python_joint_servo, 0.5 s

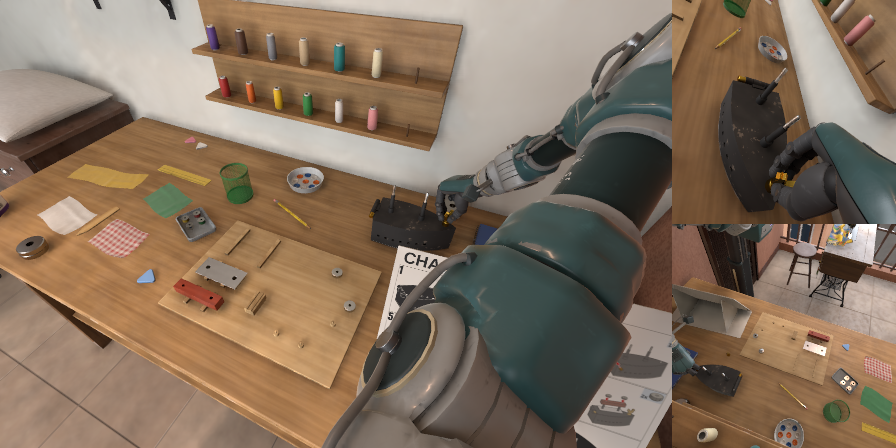R joints 33 118 -103 83 33 24 77, 149 -711 112, -2 -1 -100, 90 -43 -1, 2, tips 14 36 123, 25 53 125, 6 55 125, -10 41 57, -21 41 52. Torso joints 733. Base. Head -60 45. Camera 92 -78 657, 36 -61 -71, -86 -51 0
arm.servo_j([0.583, 2.067, -1.796, 1.444, 0.568, 0.421, 1.346])
arm.gripper.move(0.002)
arm.move_thumb(0.014, 0.036, 0.123)
arm.move_index(0.025, 0.053, 0.125)
arm.move_middle(0.006, 0.055, 0.125)
arm.move_ring(-0.010, 0.041, 0.057)
arm.move_little(-0.021, 0.041, 0.052)
torso.move(0.733)
base.move(0.000, 0.000, 0.000)
head.move(-1.039, 0.779)

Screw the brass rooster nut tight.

arm.servo_j([0.719, 2.127, -1.712, 1.709, 0.833, -0.345, 1.639])
arm.gripper.move(0.000)
arm.move_thumb(0.019, 0.055, 0.116)
arm.move_index(0.022, 0.042, 0.121)
arm.move_middle(0.005, 0.042, 0.119)
arm.move_ring(-0.011, 0.042, 0.057)
arm.move_little(-0.022, 0.042, 0.051)
